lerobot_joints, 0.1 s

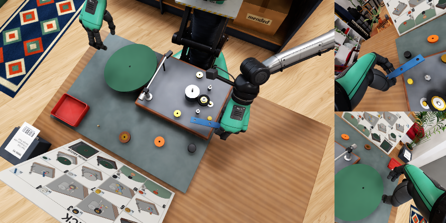R joints 103 75 -76 133 -108 86 -119, 441 -229 1050, -1 0 -100, 100 -8 -1, 48, tips 15 15 125, 24 79 126, 7 79 125, -10 40 66, -21 39 59. L joints 124 60 -121 113 -117 57 -107, 554 231 947, 2 -7 -100, -99 -17 -1, 15, tips 16 -32 124, 24 -62 125, 7 -62 125, -10 -43 56, -22 -42 51. Torso joints 231. Base. Camera 745 163 1588, -25 -18 -95, -40 92 -6
{"right_j1.pos": 102.9, "right_j2.pos": 74.9, "right_j3.pos": -75.6, "right_j4.pos": 132.9, "right_j5.pos": -108.4, "right_j6.pos": 86.1, "right_j7.pos": -118.6, "right_grip.pos": 50, "right_thumb_x.pos": 15.2, "right_thumb_y.pos": 15.4, "right_thumb_z.pos": 124.5, "right_index_x.pos": 23.6, "right_index_y.pos": 78.8, "right_index_z.pos": 125.8, "right_middle_x.pos": 6.5, "right_middle_y.pos": 78.8, "right_middle_z.pos": 125.3, "right_ring_x.pos": -9.8, "right_ring_y.pos": 40.1, "right_ring_z.pos": 66.2, "right_little_x.pos": -21.4, "right_little_y.pos": 38.7, "right_little_z.pos": 59.3, "left_j1.pos": 123.5, "left_j2.pos": 60.2, "left_j3.pos": -121.3, "left_j4.pos": 112.6, "left_j5.pos": -116.9, "left_j6.pos": 57.2, "left_j7.pos": -106.6, "left_grip.pos": 16, "left_thumb_x.pos": 15.6, "left_thumb_y.pos": -31.9, "left_thumb_z.pos": 124.0, "left_index_x.pos": 23.9, "left_index_y.pos": -61.9, "left_index_z.pos": 125.0, "left_middle_x.pos": 6.5, "left_middle_y.pos": -61.8, "left_middle_z.pos": 125.1, "left_ring_x.pos": -10.0, "left_ring_y.pos": -42.8, "left_ring_z.pos": 55.9, "left_little_x.pos": -21.9, "left_little_y.pos": -41.7, "left_little_z.pos": 51.0, "t1.pos": 231.5, "forward.pos": 0.0, "left.pos": 0.0, "turn_left.pos": 0.0}

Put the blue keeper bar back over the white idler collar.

{"right_j1.pos": 102.9, "right_j2.pos": 74.9, "right_j3.pos": -75.6, "right_j4.pos": 132.8, "right_j5.pos": -108.4, "right_j6.pos": 86.1, "right_j7.pos": -118.6, "right_grip.pos": 51, "right_thumb_x.pos": 15.1, "right_thumb_y.pos": 15.5, "right_thumb_z.pos": 124.5, "right_index_x.pos": 23.6, "right_index_y.pos": 78.9, "right_index_z.pos": 125.8, "right_middle_x.pos": 6.5, "right_middle_y.pos": 79.5, "right_middle_z.pos": 125.2, "right_ring_x.pos": -9.9, "right_ring_y.pos": 40.1, "right_ring_z.pos": 65.6, "right_little_x.pos": -21.2, "right_little_y.pos": 38.6, "right_little_z.pos": 59.2, "left_j1.pos": 125.0, "left_j2.pos": 59.2, "left_j3.pos": -120.0, "left_j4.pos": 115.9, "left_j5.pos": -117.9, "left_j6.pos": 64.5, "left_j7.pos": -96.7, "left_grip.pos": 0, "left_thumb_x.pos": 16.7, "left_thumb_y.pos": -49.5, "left_thumb_z.pos": 118.7, "left_index_x.pos": 22.6, "left_index_y.pos": -54.0, "left_index_z.pos": 122.3, "left_middle_x.pos": 5.4, "left_middle_y.pos": -53.5, "left_middle_z.pos": 122.3, "left_ring_x.pos": -10.2, "left_ring_y.pos": -43.2, "left_ring_z.pos": 55.8, "left_little_x.pos": -21.5, "left_little_y.pos": -41.7, "left_little_z.pos": 50.9, "t1.pos": 231.5, "forward.pos": -0.1, "left.pos": -0.1, "turn_left.pos": 0.0}
